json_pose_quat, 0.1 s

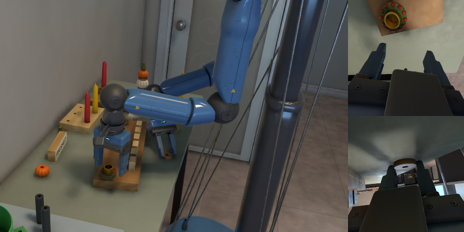R 235 87 19, -42 58 -70, -80 -60 0, 38. L 361 347 102, 0 0 -100, -97 23 0, 71. Base. Camera 61 1308 803, 12 -88 -46, -98 -19 11
{"right": {"position": [0.235, 0.087, 0.019], "rotation": [0.177, -0.823, 0.414, 0.347], "gripper": 0.038}, "left": {"position": [0.361, 0.347, 0.102], "rotation": [0.002, -0.622, 0.783, 0.001], "gripper": 0.071}, "base": [0.000, 0.000, 0.000]}

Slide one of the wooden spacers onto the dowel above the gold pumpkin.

{"right": {"position": [0.235, 0.087, 0.023], "gripper": 0.031}, "left": {"position": [0.361, 0.347, 0.103]}}
